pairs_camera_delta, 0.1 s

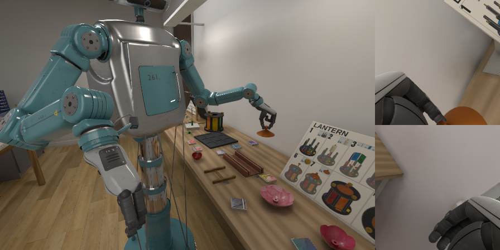R -107 170 320, 3 95 31, 62 23 -75, 30, tips 15 25 124, 21 69 125, 4 70 126. L 436 11 941, 3 95 31, -100 1 7, 7, tips 15 -30 124, 16 -58 126, 6 -45 63. Base. Camera 499, -3 -95 -31

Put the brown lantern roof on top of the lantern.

R: position x=+0 y=+0 z=+0 grip=+1 thumb thumb_x=+0 thumb_y=+0 thumb_z=+0 index index_x=+0 index_y=+0 index_z=+0 middle middle_x=+0 middle_y=+0 middle_z=+0 | L: position x=-25 y=-33 z=+48 rotation rx=+0.1 ry=-0.1 rz=+0.3 grip=-7 thumb thumb_x=+2 thumb_y=-19 thumb_z=-6 index index_x=+3 index_y=+18 index_z=-7 middle middle_x=+0 middle_y=+0 middle_z=+0 | base forward=+0 left=+0 turn_left=+0.0
